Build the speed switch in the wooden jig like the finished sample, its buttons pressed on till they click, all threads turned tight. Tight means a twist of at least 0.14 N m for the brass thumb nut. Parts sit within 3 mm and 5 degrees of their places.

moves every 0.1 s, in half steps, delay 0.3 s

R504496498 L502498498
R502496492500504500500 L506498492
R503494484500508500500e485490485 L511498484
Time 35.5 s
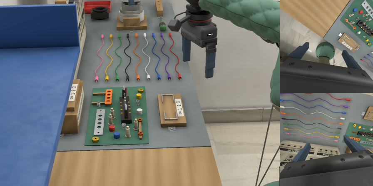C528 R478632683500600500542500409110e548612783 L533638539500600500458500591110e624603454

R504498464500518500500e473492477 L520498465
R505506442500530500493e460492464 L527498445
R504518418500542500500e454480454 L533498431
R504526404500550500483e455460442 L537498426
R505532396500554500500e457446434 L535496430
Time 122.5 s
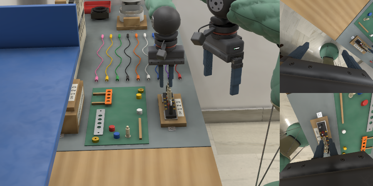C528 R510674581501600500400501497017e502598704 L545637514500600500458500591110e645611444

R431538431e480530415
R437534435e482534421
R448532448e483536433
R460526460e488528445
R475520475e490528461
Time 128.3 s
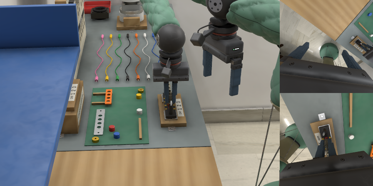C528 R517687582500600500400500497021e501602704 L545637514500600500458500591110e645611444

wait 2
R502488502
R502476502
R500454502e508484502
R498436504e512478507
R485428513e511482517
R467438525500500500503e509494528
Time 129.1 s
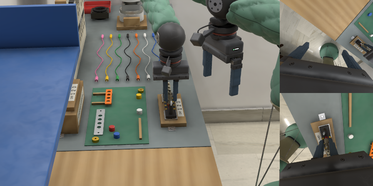C528 R517684582500600500400500497018e502600704 L544637514500600500458500591110e645611444

R438468539e504514540
R418500550500500500506e498532546
R409518556e496538546
R409524556500500500505e496540544
R413526554e496540538
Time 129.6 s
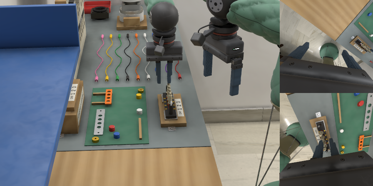C528 R508671588500600500400500497028e505599714 L545637514500600500458500591110e645611444

R413528554e496538534
R414530552e495538528
R414536552e495538524
R424538547
R434538541
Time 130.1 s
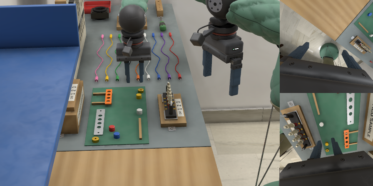C528 R484678602501600500400501497032e505608727 L545637514500600500458500591110e645611444

R451534530
R465532522
R481526513
R494518506
hold
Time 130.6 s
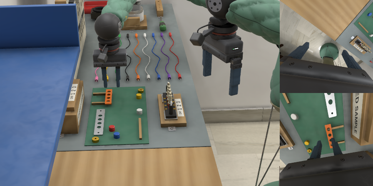C528 R466689612501600500400501497032e505616732 L544637514500600500458500591110e645611444

hold
hold
R502498500
hold
R502498498
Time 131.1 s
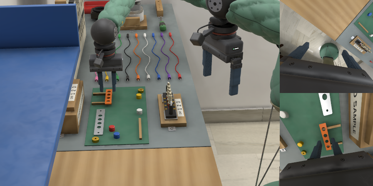C528 R464692613500600500400500497032e504617732 L544637514500600500458500591110e645611444

hold
hold
hold
R504504502
R504514502
R502524500e491508486
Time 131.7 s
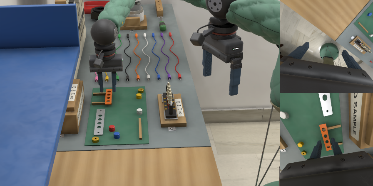C528 R464692613500600500400500497032e504617732 L544637514500600500458500591110e645611444

R502526500
R502522500
R502514502
R502504500
R502498500
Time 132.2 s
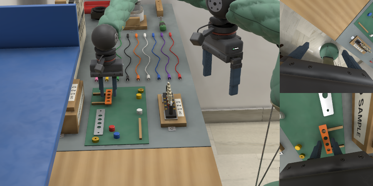C528 R464698613500600500400500497032e503619731 L544637514500600500458500591110e645611444

R502498500500500500482
hold
hold
hold
hold
hold
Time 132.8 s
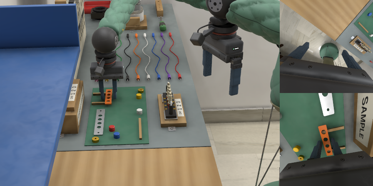C528 R464700613501600500400501497022e503620731 L544637514500600500458500591110e645611444

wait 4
R502494502
hold
hold
hold
R502488500
R504474500
R516456495
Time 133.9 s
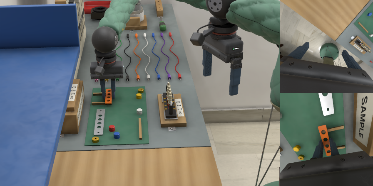C528 R464699613501600500400501497022e503619731 L544637514500600500458500591110e645611444

R533442487
R557436477e503468482
R578440467e501466476
R592448462e499468472
R598458460500500500500e497472468
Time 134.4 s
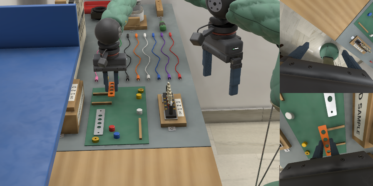C528 R470688610500600500400500497022e505614731 L544637514500600500458500591110e645611444

R600468458e496472462
R600474458e494474458
R596480462e492478458
R588482466e492480458
R575488469e492484460
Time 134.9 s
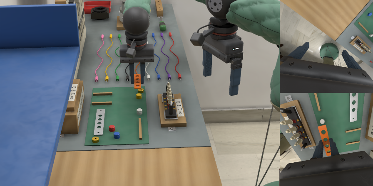C528 R495678600500600500400500497022e506605725 L544637514500600500458500591110e645611444

R561494475e494488462
R549498482
R537500488
R522504493
R512508499
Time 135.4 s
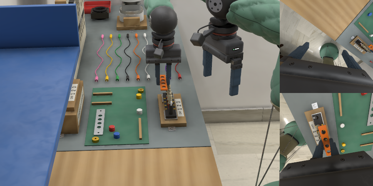C528 R514676592500600500400500497022e505600716 L544637514500600500458500591110e645611444

R504512502
R500514502
R500512502
R502512502
R502510502
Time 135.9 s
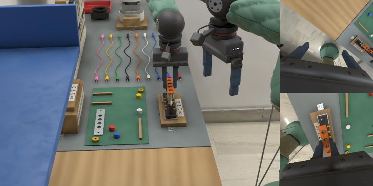C528 R517679591500600500400500497022e504600714 L544637514500600500458500591110e645611444

R502508502
R500504502
hold
hold
hold
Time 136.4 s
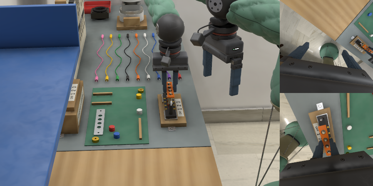C528 R517682591500600500400500497022e503602714 L545637514500600500458500591110e645611444

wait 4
R502504504
R502512504
R500518502
R500518502e492508490
R502516502
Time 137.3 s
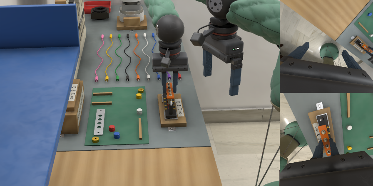C528 R517684591500600500400500497022e503603714 L545637514500600500458500591110e645611444

R502510502
R502506502
hold
hold
hold
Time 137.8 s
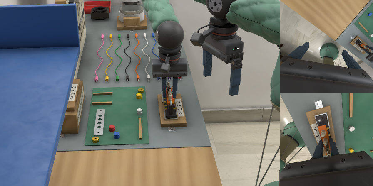C528 R517688591500600500400500497022e502604713 L545637514500600500458500591110e645611444

R502496502500500500510
R502498502500500500506
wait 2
R500490502
R502480502
R502460502
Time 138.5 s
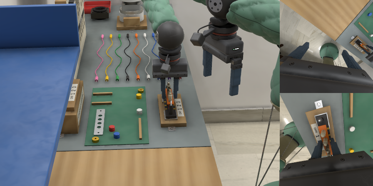C528 R517688591500600500400500497028e502604713 L545637514500600500458500591110e645611444

R502438502
R480436497e508482498
R445454485e501492488
R413482476500500500505e489510475
R397504471e479524467
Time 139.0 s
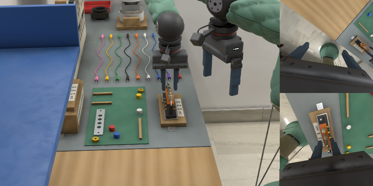C528 R515677590500600500400500497028e504600714 L545637514500600500458500591110e645611444

R393516471500500500505e478528461
R393522471e476530457
R395526471e476532453
R393530471e474538451
R399538473e476538449
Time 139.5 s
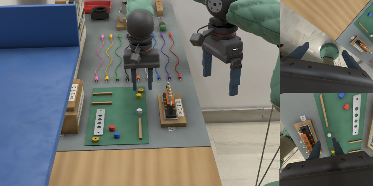C528 R489678583501600500400501497038e501604708 L544638514500600500458500591110e645611444

R409542476e478538449
R425544481e480538453
R447542486
R468534493
R484526497
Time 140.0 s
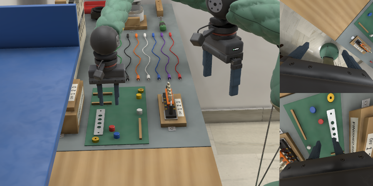C528 R464688576501600501400501497038e496611697 L544638514500600500458500591110e645611444

R496514502
R500506502
hold
hold
hold
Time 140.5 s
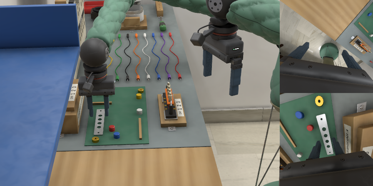C528 R459694574500600500400500497038e494615694 L545637514500600500458500591110e645611444

R502504502
R502512502
R502520502
R500524502
R500520504
R502512504
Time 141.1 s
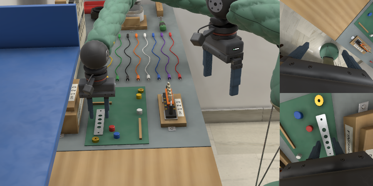C528 R459697574500600500400500497038e494616694 L545637514500600500458500591110e645611444

R502504502
hold
R502498502500502500482
hold
hold
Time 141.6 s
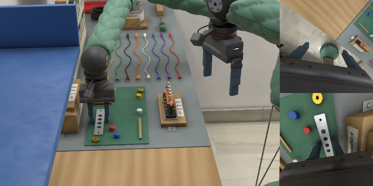C528 R459701574500600500400500497038e493618694 L545637514500600500458500591110e645611444

hold
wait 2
R500486502
R502474502
R514454507e504484498
R528438511e508476506
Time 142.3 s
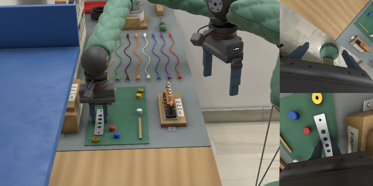C528 R459700574500600500400500498028e493618694 L544637514500600500458500591110e645611444

R551430516e511470517
R575436523e513472525
R591444528e515472531
R599454530e515476533
R601464531e515480529
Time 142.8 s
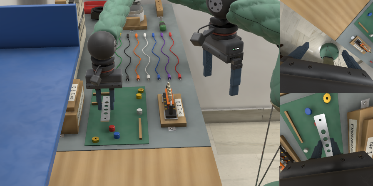C528 R469686577500600500400500497028e497610700 L545637514500600500458500591110e645610444

R603470531e513484529
R603476531e511488525
R599480530e509490520
R587486526e507492516
R577490524e508490510
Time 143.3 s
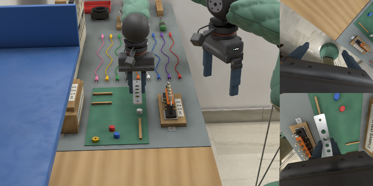C528 R496677585500600500400500497028e502602710 L545637514500600500458500591110e645611444

R561494519e504494506
R549496516e502498504
R534502512
R522506507
R510510504
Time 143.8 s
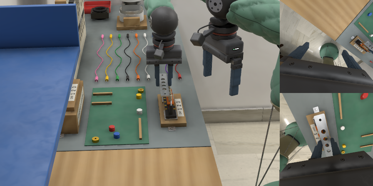C528 R514676590500600500400500498028e505599714 L545637514500600500458500591110e645611444

R504512502
R500512502
R500510502
R502510502
R502510502
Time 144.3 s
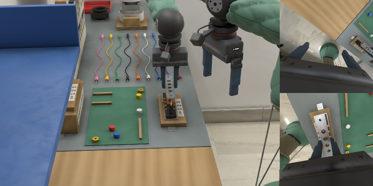C528 R517679591500600501400500498028e504600714 L544637514500600500458500591110e645611444

R502510502
R500508502
R500504502
hold
hold
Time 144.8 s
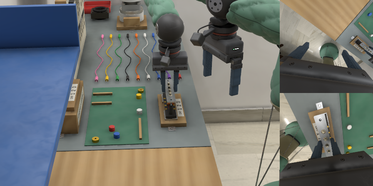C528 R517682591500600500400500497028e503602714 L545637514500600500458500591110e645611444

hold
R502502502
R502510502
R502512502
R502510502
hold
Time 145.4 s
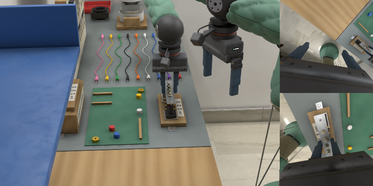C528 R517684591500600500400500497028e503603714 L545637514500600500458500591110e645611444

hold
hold
R500498502498500500510
R500498502498500500506
hold
hold
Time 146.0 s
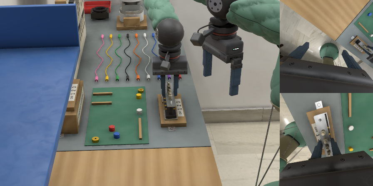C528 R517686591500600500400500497028e502604714 L545637514500600500458500591110e645611444

hold
hold
R502496502
R502488502e500494492
R502476502
R500458506500494500500
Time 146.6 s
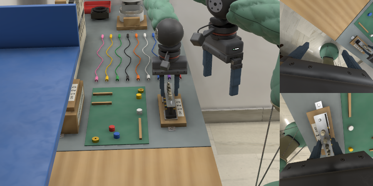C528 R516686591500600500400500497034e502604714 L544637514500600500458500591110e645611444

R491450516500484500500
R472462543500456500500
R453484572500430500497e509540570
R442504587500416500500e510554585
R442514587500412500500e512558581
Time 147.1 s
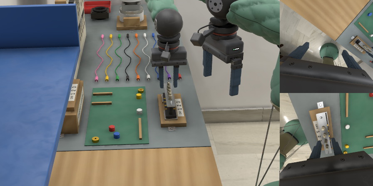C528 R514677595500600500402500482034e505603720 L545637514500600500458500591110e645611444

R444526586500410502500e513564575
R446534580500412502500e515560569
R455540570502418502500e513550557
R463544558502426500500
R474544539500440500500
